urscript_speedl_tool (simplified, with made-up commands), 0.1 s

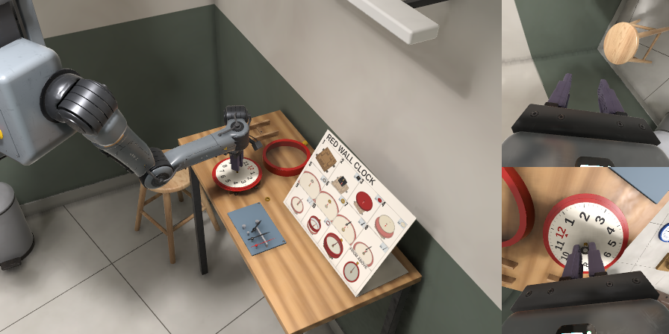R -51 1201 1322, 0 100 0, -45 0 -89, 16. L -570 1150 1539, 43 57 70, -47 80 -37, 50. Base. Camera 1279, 0 68 74, 100 0 0

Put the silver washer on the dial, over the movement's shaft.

right: speedl(in_tool([-0.001, 0.000, 0.016, 0.00, 0.00, 0.00]), a=5)
right: rq_move(255)
left: speedl(in_tool([0.000, 0.000, 0.000, 0.00, 0.00, 0.00]), a=5)
left: rq_move(119)
set_base([0.000, 0.000, 0.00])
